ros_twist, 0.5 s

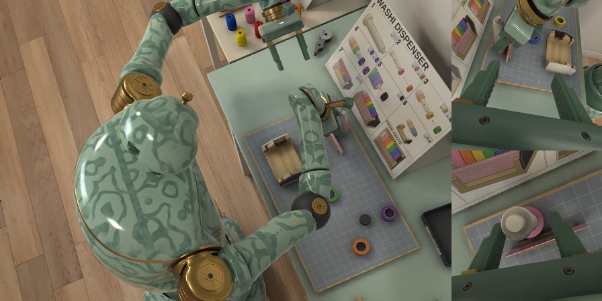R 564 97 58, 46 -7 -88, -16 -99 0, 56. L 500 263 198, 0 -82 -57, -100 0 1, 66. Base. Camera 189 -494 1469, 3 42 -91, 92 -36 -13

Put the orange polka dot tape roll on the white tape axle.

right_twist: {linear: {x: -0.064, y: -0.085, z: 0.155}, angular: {x: -0.01, y: -0.01, z: 0.00}}
right_gripper: {position: 0.056}
left_twist: {linear: {x: 0.000, y: 0.000, z: 0.000}, angular: {x: 0.00, y: 0.00, z: 0.00}}
left_gripper: {position: 0.066}
cmd_vel: {linear: {x: 0.000, y: 0.000}, angular: {z: 0.000}}
